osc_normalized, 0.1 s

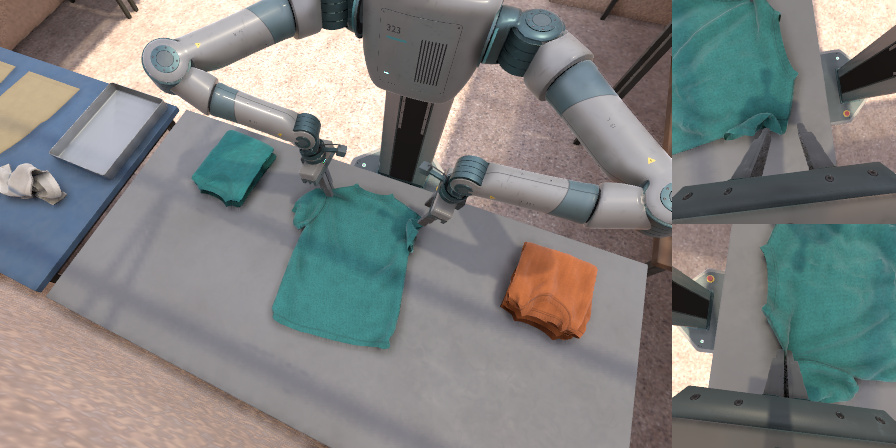R 392 -139 22, 5 20 -98, 100 -1 5, 3. L 377 161 63, -5 -20 -98, -100 1 5, 50. Base. Camera 856 142 979, -35 -21 -91, -39 92 -6

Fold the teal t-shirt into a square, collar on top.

[0.000, 0.000, 0.000, 0.000, 0.000, 0.000, 0.94, 0.009, 0.025, 0.054, 0.010, -0.012, 0.000, 0.16, 0.000, 0.000, 0.000]
